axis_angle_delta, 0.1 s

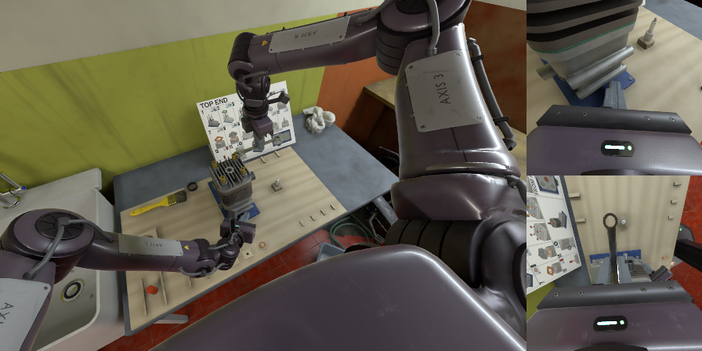R 553 -258 1045, 1 -6 -100, -100 0 -1, 13. L 447 -141 818, 63 -56 -53, -66 -75 1, 0. Base. Head -28 52. Camera 118 -41 1500, 54 -29 -79, -47 -88 0

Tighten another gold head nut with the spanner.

right position: 0.2 0.5 -0.1; rotation: 0.68 0.33 0.65 1.7; gripper: 0.0
left position: -0.4 0.5 -1.9; rotation: 0.76 0.63 -0.18 3.0
base: 0.0 0.0 0.1
